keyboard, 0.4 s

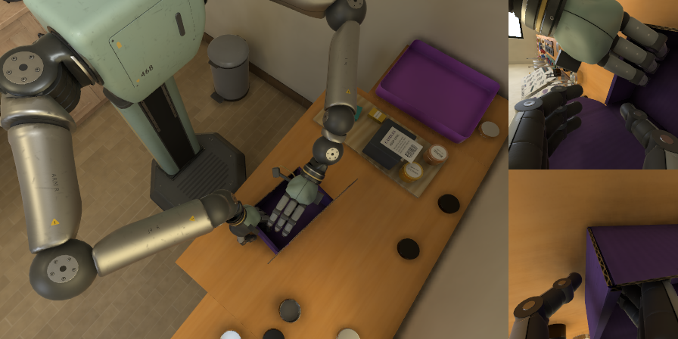R 15 928 161, 39 92 -11, 63 -18 76, 27, tips 0 -24 145, 23 22 147, 0 21 146, -23 22 146. L 76 815 160, -48 54 -69, 31 84 44, 48, tips 0 44 148, 23 -22 146, 0 -22 147, -23 -22 146. Base. Camera 957, 0 93 36, 100 0 0

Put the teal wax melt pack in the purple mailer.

R> r71 x1 L> d43 r16 w62 i6 e9 l7 x20 thumb 0 -12 -2
